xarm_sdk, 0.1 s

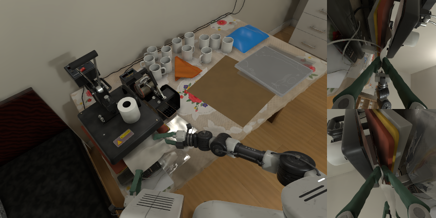R 531 415 896, 4 98 -21, -7 -20 -98, 1. L 343 458 898, 99 8 -14, 13 5 99, 1. Camera 95 205 1779, 57 19 -80, 17 -98 -11
right.set_servo_cartesian([531.0, 414.9, 896.2, -101.9, 3.6, -3.3])
right.set_gripper_position(10)
left.set_servo_cartesian([342.6, 457.8, 898.3, 97.8, 2.3, 94.9])
left.set_gripper_position(9)

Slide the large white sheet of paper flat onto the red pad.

right.set_servo_cartesian([531.4, 414.9, 896.0, -101.9, 3.6, -3.3])
right.set_gripper_position(3)
left.set_servo_cartesian([343.4, 457.8, 898.5, 97.8, 2.3, 94.9])
left.set_gripper_position(1)
